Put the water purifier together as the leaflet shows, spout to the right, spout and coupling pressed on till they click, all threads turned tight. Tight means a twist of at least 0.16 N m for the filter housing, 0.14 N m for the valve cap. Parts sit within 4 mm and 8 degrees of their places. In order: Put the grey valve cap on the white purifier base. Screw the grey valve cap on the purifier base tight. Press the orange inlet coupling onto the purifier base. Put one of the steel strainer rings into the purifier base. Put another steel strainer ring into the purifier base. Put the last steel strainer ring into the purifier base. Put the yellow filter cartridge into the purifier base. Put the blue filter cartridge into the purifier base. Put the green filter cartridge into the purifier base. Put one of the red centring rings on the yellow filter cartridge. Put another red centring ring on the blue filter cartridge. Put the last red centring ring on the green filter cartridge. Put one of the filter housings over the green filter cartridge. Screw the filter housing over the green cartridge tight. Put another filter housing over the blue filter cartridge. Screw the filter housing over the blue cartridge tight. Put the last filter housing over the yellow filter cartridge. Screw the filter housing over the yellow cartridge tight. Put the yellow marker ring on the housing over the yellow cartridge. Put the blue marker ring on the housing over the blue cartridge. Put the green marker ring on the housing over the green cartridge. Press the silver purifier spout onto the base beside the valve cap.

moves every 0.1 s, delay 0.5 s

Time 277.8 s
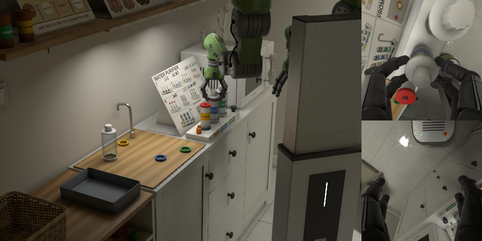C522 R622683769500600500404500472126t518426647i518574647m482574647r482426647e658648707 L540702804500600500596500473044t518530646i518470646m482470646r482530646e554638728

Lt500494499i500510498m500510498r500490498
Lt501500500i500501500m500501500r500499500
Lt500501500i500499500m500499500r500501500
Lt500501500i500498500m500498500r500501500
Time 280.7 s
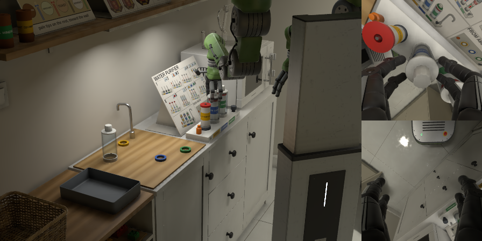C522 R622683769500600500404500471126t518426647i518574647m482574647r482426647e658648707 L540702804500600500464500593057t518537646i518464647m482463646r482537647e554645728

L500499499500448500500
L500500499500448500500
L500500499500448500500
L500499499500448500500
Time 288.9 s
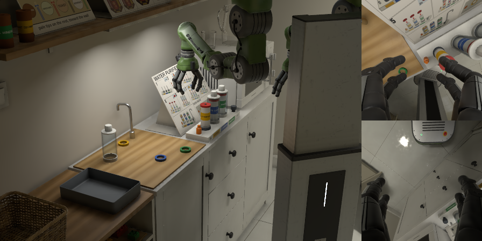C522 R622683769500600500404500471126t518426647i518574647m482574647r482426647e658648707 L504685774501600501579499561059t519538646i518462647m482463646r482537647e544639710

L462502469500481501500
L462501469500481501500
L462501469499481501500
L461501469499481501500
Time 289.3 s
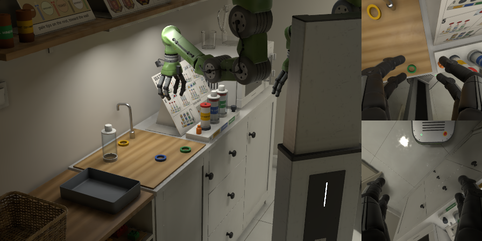C522 R622683769500600500404500471126t518426647i518574647m482574647r482426647e658648707 L487686760501600500558500581059t519538646i518462647m482463646r482537647e538640705

L462502469500481501500
L462502469500481501500
L462501468500481501500
L462501469500481501500
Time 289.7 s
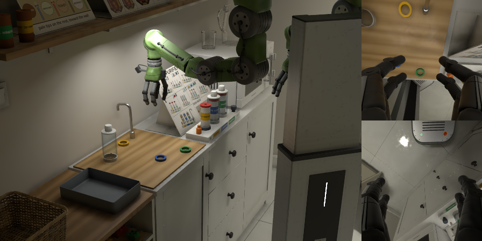C522 R622683769500600500404500471126t518426647i518574647m482574647r482426647e658648707 L472687749501600500536499593059t519538646i518462647m482463646r482537647e531640702

L462501469500481501500
L463501470500481501500
L465501471500482501500
L470500475500485501500
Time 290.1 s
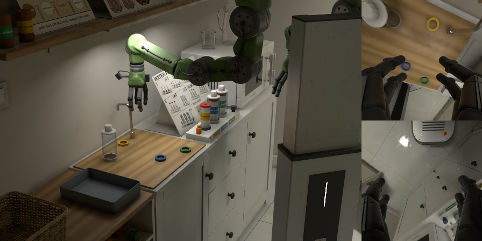C522 R622683769500600500404500471126t518426647i518574647m482574647r482426647e658648707 L455688735501600500508500600059t519538646i518462647m482463646r482538647e521639699

L479500482500489501500
L488499490500493501500
hold
L501498499
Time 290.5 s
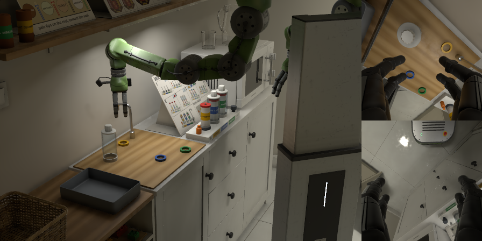C522 R622683769500600500404500471126t518426647i518574647m482574647r482426647e658648707 L439689722501600500480500598059t519538646i518462647m482463646r482538647e509636696

hold
hold
hold
hold
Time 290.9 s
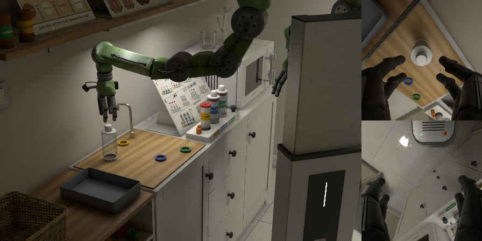C522 R622683769500600500404500471126t518426647i518574647m482574647r482426647e658648707 L430689715501600500465500594059t519538646i518462647m482463646r482538647e504633694

hold
hold
L503505500
L503513500
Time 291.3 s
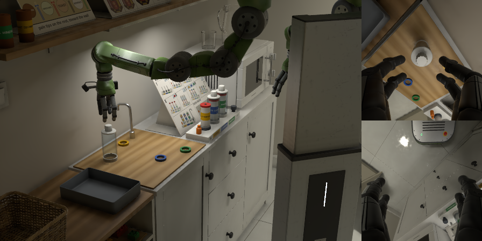C522 R622683769500600500404500471126t518426647i518574647m482574647r482426647e658648707 L430689715500600500465500594059t519538646i518462647m482463646r482538647e504634694

L502520499
L501524499
L502526499
L502524499t500497500i500503500m500503500r500497500
L502519499500500501500t500495500i500505500m500505500r500495500
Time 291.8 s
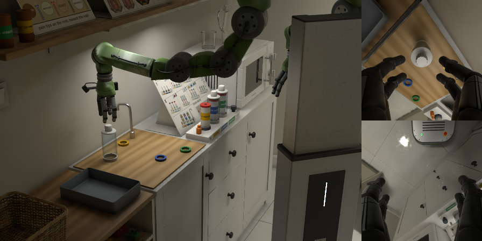C522 R622683769500600500404500471126t518426647i518574647m482574647r482426647e658648707 L431692715500600500465500594059t519538646i518462647m482463646r482538647e505635694

L501513499i500505500r500495500
L501507500t500495500i500505500m500505500r500495500
Lt500495500i500505500m500505500r500495500
Lt500495500i500505500m500505500r500495500
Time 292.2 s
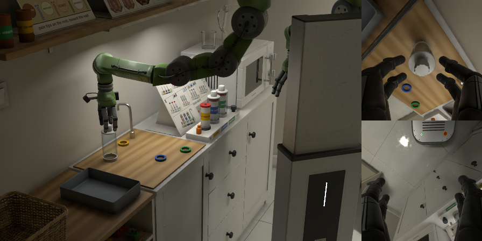C522 R622683769500600500404500471126t518426647i518574647m482574647r482426647e658648707 L431704715501600500465500594057t519536646i518464647m482464646r482536647e505638694

Lt500499500i500502500m500501500r500498500
Lt500495499i500509498m500509498r500491498
L502498499t500489497i500517495m500517495r500483495
L502491499t500486496i500521494m500521494r500478494
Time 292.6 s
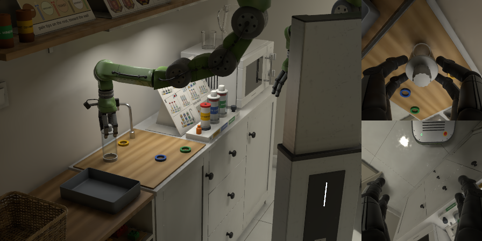C522 R622683769500600500404500471126t518426647i518574647m482574647r482426647e658648707 L431707715500600500465500594046t519531647i518469647m482469647r482531647e505639694

L501484499r500479494
L501482499
L502484499
L501489499
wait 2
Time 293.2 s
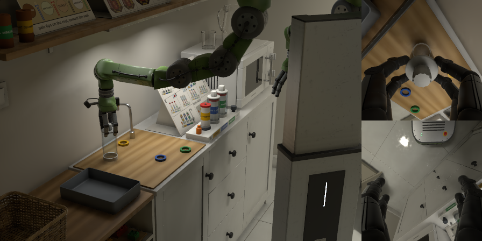C522 R622683769500600500404500471126t518426647i518574647m482574647r482426647e658648707 L431704715500600500465500594043t519529646i518471646m482471646r482530646e506639694

hold
L510496505500495500500
L520493511500490500500
L531490517500484500500
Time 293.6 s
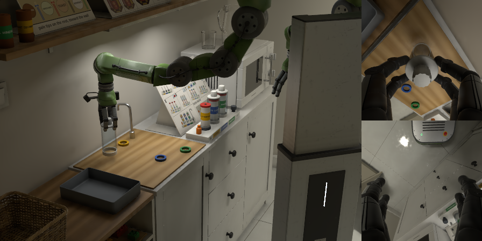C522 R622683769500600500404500471126t518426647i518574647m482574647r482426647e658648707 L431700715500600500465500594043t519529646i518471646m482471646r482530646e505638694

L540488523500479500500
L545487526500475500500
L547486527500474499500
L546486528500474499500
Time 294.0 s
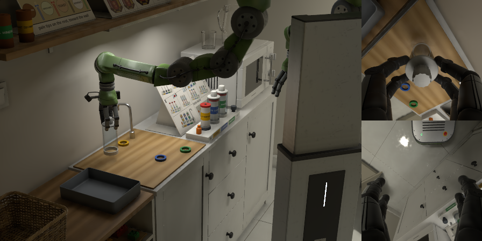C522 R622683769500600500404500471126t518426647i518574647m482574647r482426647e658648707 L436699718500600500456500590043t519529646i518471646m482471646r482530646e509640695

L546487528500474499500
L547487528500473499500
L547486528500473498500
L547486528500473498500
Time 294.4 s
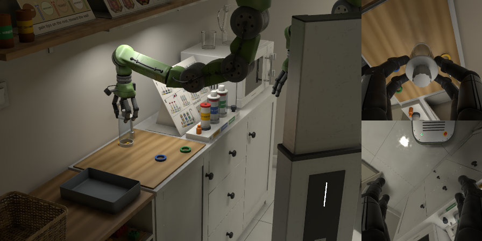C522 R622683769500600500404500471126t518426647i518574647m482574647r482426647e658648707 L452694728499600500430499572043t519529646i518471646m482471646r482530646e522646697

L547486528500473499500
L546485529500473499500
L545483530500473499500
L544482531500472499500
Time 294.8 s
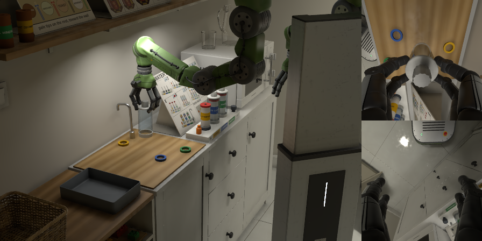C522 R622683769500600500404500471126t518426647i518574647m482574647r482426647e658648707 L471689741499600500408499540043t519529646i518471646m482471646r482530646e533648699

L542480531500472499500
L541478532501472499500
L540477532501471499500
L540477532500471499500
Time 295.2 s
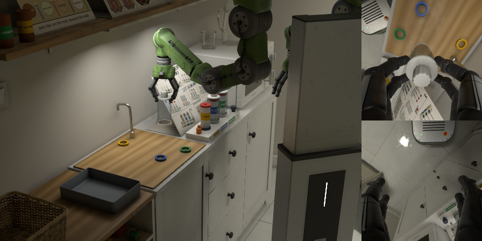C522 R622683769500600500404500471126t518426647i518574647m482574647r482426647e658648707 L490682754499600500400499500043t519529646i518471646m482471646r482530646e540647702

L541479530500471499500
L542485528501472500500
L540491524501474500500
L532497517501480499500
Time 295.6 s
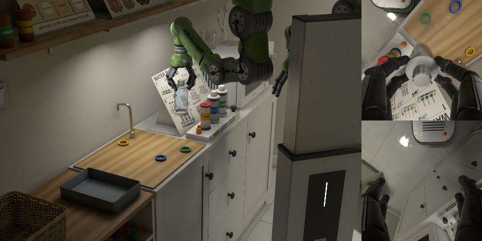C522 R622683769500600500404500471126t518426647i518574647m482574647r482426647e658648707 L509672770500600500411499454043t519529646i518471646m482471646r482530646e546639707

L522501510500487499500
L511502504500493499500
hold
L500499499501500500500
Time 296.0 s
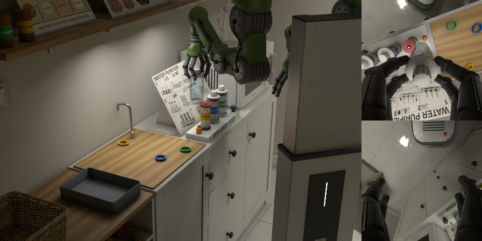C522 R622683769500600500404500471126t518426647i518574647m482574647r482426647e658648707 L526667782499600500436499423043t519529646i518471646m482471646r482530646e550633714

hold
hold
hold
hold
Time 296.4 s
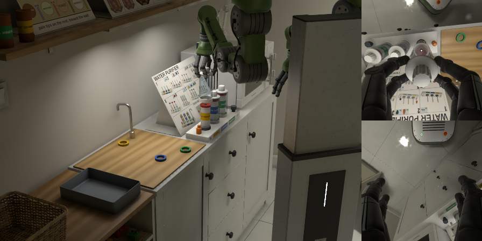C522 R622683769500600500404500471126t518426647i518574647m482574647r482426647e658648707 L530668784500600499443500418043t519529646i518471646m482471646r482530646e552633716

L500505499
L500511499
L500513499
L501512499e501507499
L501517499
L501523499
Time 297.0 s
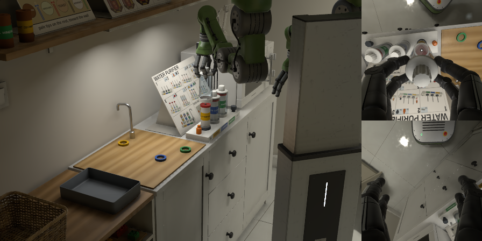C522 R622683769500600500404500471126t518426647i518574647m482574647r482426647e658648707 L530668784500600500443500418043t519529646i518471646m482471646r482530646e552634716

L500532499
L500538499
L500537499
L501532499
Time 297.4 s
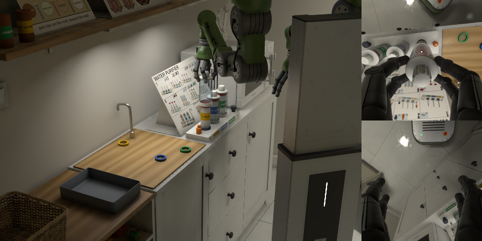C522 R622683769500600500404500471126t518426647i518574647m482574647r482426647e658648707 L530676784500600500443500418043t519529646i518471646m482471646r482530646e552638715

L501523499
L501514498
L500509498
L500507498501502500500
